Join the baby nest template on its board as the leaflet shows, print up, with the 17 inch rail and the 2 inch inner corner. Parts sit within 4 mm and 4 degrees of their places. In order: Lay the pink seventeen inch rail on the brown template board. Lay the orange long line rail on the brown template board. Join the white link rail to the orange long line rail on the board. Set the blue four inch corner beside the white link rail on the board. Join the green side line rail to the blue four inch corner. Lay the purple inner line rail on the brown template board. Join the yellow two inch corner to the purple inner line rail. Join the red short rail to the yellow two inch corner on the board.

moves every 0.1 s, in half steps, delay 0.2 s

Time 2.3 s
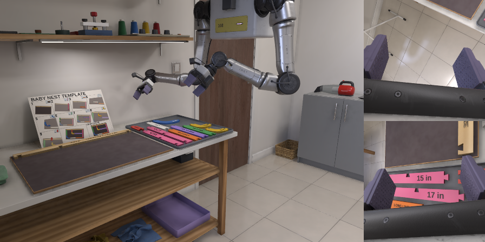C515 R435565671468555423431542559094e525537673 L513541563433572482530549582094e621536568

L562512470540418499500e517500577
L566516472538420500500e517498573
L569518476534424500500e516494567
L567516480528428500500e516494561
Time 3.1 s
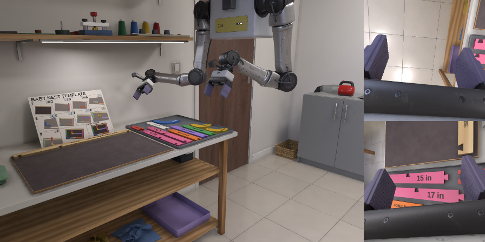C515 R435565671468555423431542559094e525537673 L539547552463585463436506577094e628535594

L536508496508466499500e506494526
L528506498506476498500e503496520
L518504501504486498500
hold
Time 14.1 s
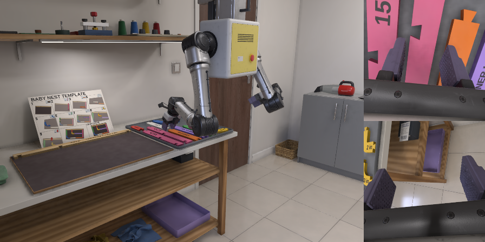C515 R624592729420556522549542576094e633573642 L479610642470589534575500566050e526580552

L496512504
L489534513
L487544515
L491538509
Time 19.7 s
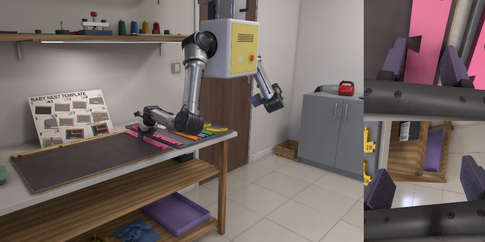C515 R624592729420555522549542576094e633573642 L447617618470589534576501565050e508573535

L506456504
L539444518
L578446531
L611466543500500498500
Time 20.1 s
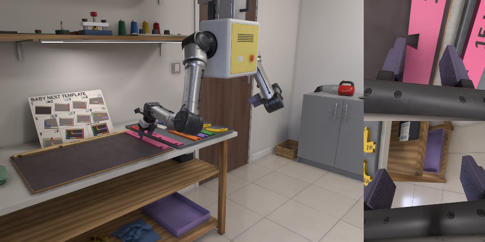C515 R624592729420555522549542576094e633573642 L450610619470589534576501565050e508573535

L621488548
L626498552
L625500550500498500500
L625508550
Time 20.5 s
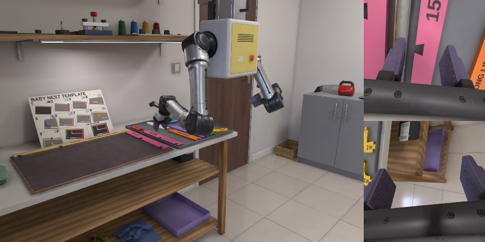C515 R624592729420556522549542576094e633573642 L474605629470589534576500565050e524576541

L619516546
L593524538
L560526524
L529516512
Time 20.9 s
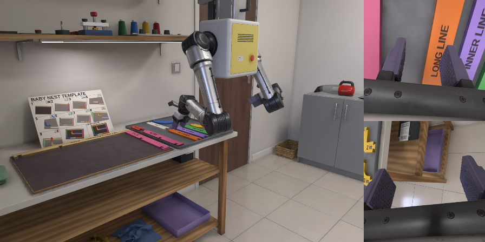C515 R624592729420556522549542576094e633573642 L497607638470589534575500566050e539576546

L508506503
hold
hold
L492522507500500498500
L487542515
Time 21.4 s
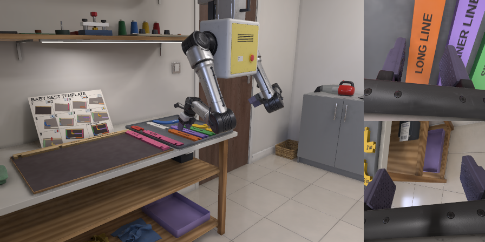C515 R624592729420555522549542576094e633573642 L502610640470589534576500566050e545575548

L487544513
L494530506
L500516498
L500506498
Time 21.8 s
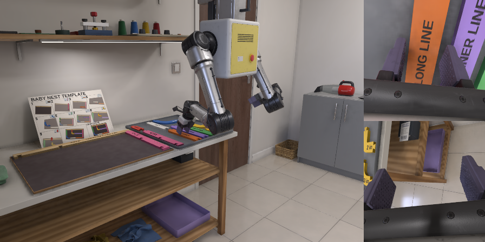C515 R624592729420555522549542576094e633573642 L500617642471589534576500566050e543576550

hold
hold
L500500500500500500460
L502500500500500500460
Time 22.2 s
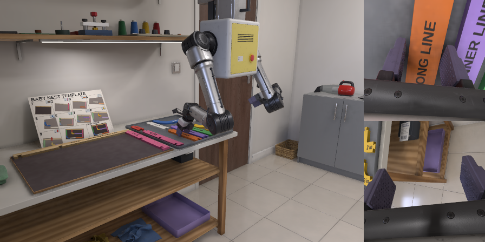C515 R624592729420556522549542576094e633573642 L500619642471589534575500566050e543576550

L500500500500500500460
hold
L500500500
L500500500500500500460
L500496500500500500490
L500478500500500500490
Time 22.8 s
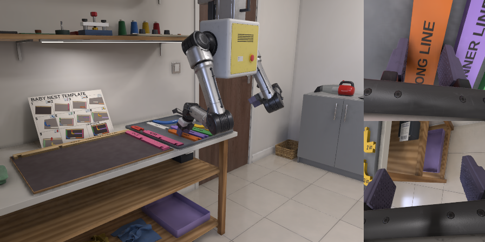C515 R624592729420555522549542576094e633573642 L500619642471589534575500566043e543576550

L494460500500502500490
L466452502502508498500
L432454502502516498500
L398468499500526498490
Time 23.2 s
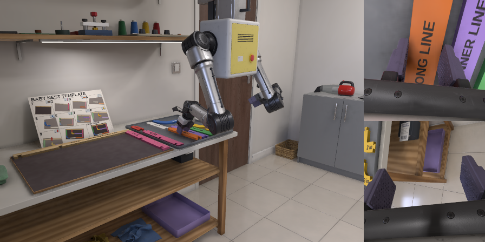C515 R624592729420556522549542576094e633573642 L500615642471589534576500565043e543576550

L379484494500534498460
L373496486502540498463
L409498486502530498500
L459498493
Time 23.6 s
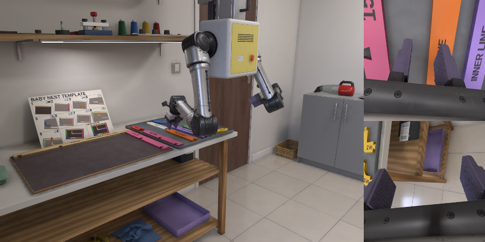C515 R624592729420555522549542576094e633573642 L477608642481590540588498548034e513579547

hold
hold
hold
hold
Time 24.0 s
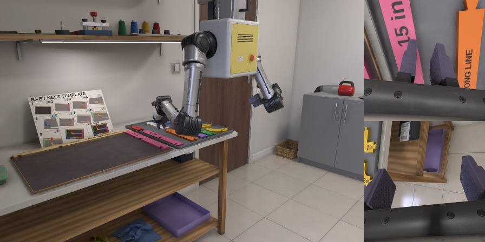C515 R624592729420555522549542576094e633573642 L469608640485590542592497539017e507578546

L516494497500496500540
L538490498500490500540
L568488494500484502540
L590488490500478502540
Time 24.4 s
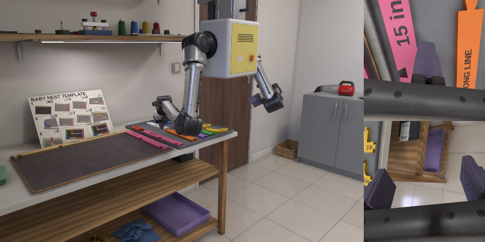C515 R624592729420555522549542576094e633573642 L470607640485589542592497540000e508578546

L604490489500474502540
L600492490500474502500
L580490493500478502500
L554490495498486502500
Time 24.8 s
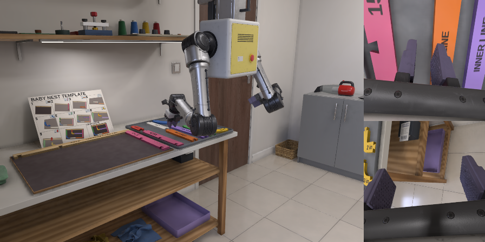C515 R624592729420556522549542576094e633573642 L487605638478589539585498553028e527578545

L526492498500492500500
hold
L500500500500500500500
hold
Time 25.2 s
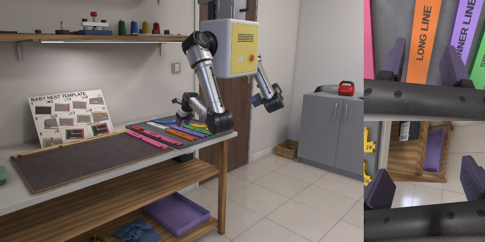C515 R624592729420556522549542576094e633573642 L500603637472589536578499563050e543574545

L498508502
L485542517498502500500
L472574532
L474570530498502500500
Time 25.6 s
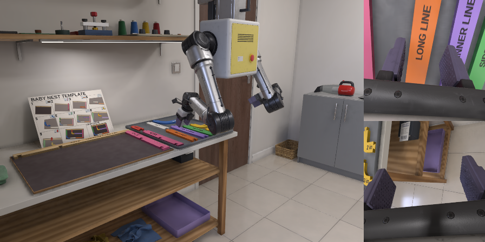C515 R624592729420556522549542576094e633573642 L499604637472589536578499563050e542575546

L487546515
L498530502
L500520498
L500510500
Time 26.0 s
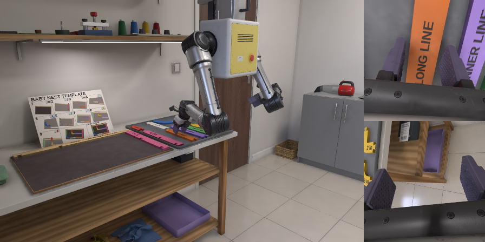C515 R624592729420555522549542576094e633573642 L495616642472590535579500562050e538577550

hold
hold
hold
L500500500500500500460
